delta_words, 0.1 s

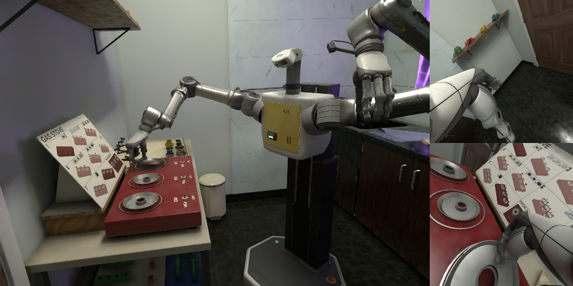R -375 425 1166, 1 100 1, -70 1 -71, 0, tips 18 42 121, 19 57 124, 7 48 67, -11 46 60. L 370 127 661, 0 100 0, 21 0 98, 104, tips 9 10 133, 25 -112 135, 6 -113 135, -11 -113 131. Base. Camera 535, -1 28 96, 100 4 0

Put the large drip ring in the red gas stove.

R left 1 down 5 near 3 tipaway 0t501513494i502489494r500500500 L right 0 tipaway 0 B500500500
